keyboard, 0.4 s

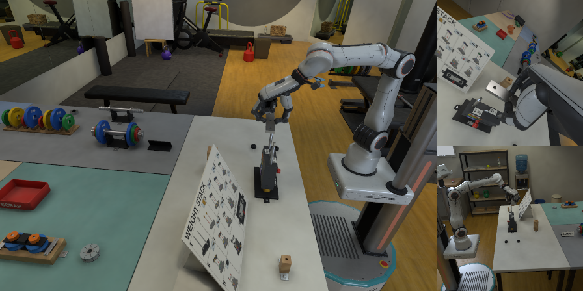R 214 510 920, 0 100 1, -99 0 16, 14, tips 24 42 154, 25 89 156, 9 64 89, -14 61 79, -31 59 72. Base. Camera 807, 1 56 83, 100 -3 0

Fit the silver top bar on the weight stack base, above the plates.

> d2 f9 s11 q2 x14
